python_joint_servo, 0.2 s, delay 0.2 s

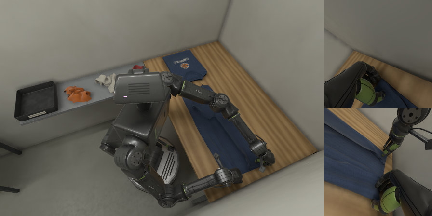R joints 36 13 -34 95 29 -80 4, 533 -49 18, 0 0 -100, 83 56 0, 30, tips 15 24 124, 21 69 125, 4 69 125, -12 70 121, -28 72 109. L joints 80 6 -97 42 56 -55 62, 701 92 17, 0 0 -100, -98 -21 0, 30, tips 15 -25 124, 21 -70 125, 4 -69 126, -13 -69 122, -27 -72 110. Torso joints 362. Base. Camera 246 -356 1042, -20 50 -84, 93 36 -1
right.servo_j([0.627, 0.223, -0.589, 1.651, 0.507, -1.392, 0.071])
right.gripper.move(0.030)
right.move_thumb(0.015, 0.024, 0.124)
right.move_index(0.021, 0.069, 0.125)
right.move_middle(0.004, 0.069, 0.125)
right.move_ring(-0.012, 0.070, 0.121)
right.move_little(-0.028, 0.072, 0.109)
left.servo_j([1.388, 0.112, -1.690, 0.728, 0.969, -0.964, 1.088])
left.gripper.move(0.030)
left.move_thumb(0.015, -0.025, 0.124)
left.move_index(0.021, -0.070, 0.125)
left.move_middle(0.004, -0.069, 0.126)
left.move_ring(-0.013, -0.069, 0.122)
left.move_little(-0.027, -0.072, 0.110)
torso.move(0.362)
base.move(0.000, 0.000, 0.000)

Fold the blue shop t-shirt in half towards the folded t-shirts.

right.servo_j([0.626, 0.222, -0.592, 1.640, 0.508, -1.392, 0.069])
right.gripper.move(0.020)
right.move_thumb(0.015, 0.030, 0.124)
right.move_index(0.021, 0.065, 0.125)
right.move_middle(0.004, 0.064, 0.125)
right.move_ring(-0.012, 0.063, 0.121)
right.move_little(-0.028, 0.065, 0.109)
left.servo_j([1.382, 0.110, -1.693, 0.722, 0.965, -0.958, 1.090])
left.gripper.move(0.018)
left.move_thumb(0.015, -0.030, 0.124)
left.move_index(0.021, -0.063, 0.125)
left.move_middle(0.004, -0.061, 0.126)
left.move_ring(-0.013, -0.063, 0.122)
left.move_little(-0.027, -0.066, 0.109)
